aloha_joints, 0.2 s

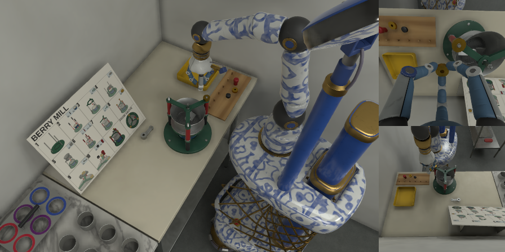R joints -40 5 -31 116 3 61 -65, 412 65 211, 0 0 -100, 29 96 0, 21, tips 0 -18 146, 16 9 146, -16 10 145. Torso joints 557. Base. Camera -158 788 1222, 38 -44 -82, -75 -66 1
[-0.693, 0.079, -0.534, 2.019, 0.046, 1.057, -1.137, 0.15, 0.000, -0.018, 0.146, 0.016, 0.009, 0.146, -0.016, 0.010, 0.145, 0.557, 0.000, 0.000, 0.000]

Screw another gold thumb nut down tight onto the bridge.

[-0.692, 0.105, -0.485, 1.934, 0.054, 1.118, -1.403, 0.05, 0.000, -0.005, 0.141, 0.000, -0.002, 0.136, -0.002, 0.003, 0.138, 0.557, 0.000, 0.000, 0.000]
